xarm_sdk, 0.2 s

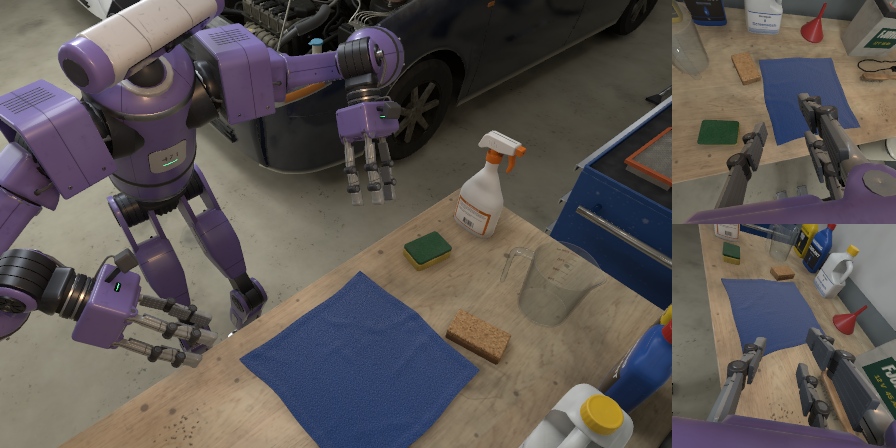R 520 -162 188, 50 65 -58, 85 -48 19, 50. L 498 244 235, 58 -27 -77, 0 -94 33, 50. Camera 952 -231 831, -53 44 -72, 63 77 0
right.set_servo_cartesian([520.5, -161.7, 188.1, 161.5, -52.7, 75.4])
right.set_gripper_position(334)
left.set_servo_cartesian([497.5, 244.3, 235.3, 156.5, -33.4, 13.5])
left.set_gripper_position(330)

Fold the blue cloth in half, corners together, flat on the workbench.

right.set_servo_cartesian([519.6, -153.2, 176.1, 163.1, -48.2, 76.2])
left.set_servo_cartesian([505.0, 233.0, 195.3, 154.7, -25.3, 17.3])
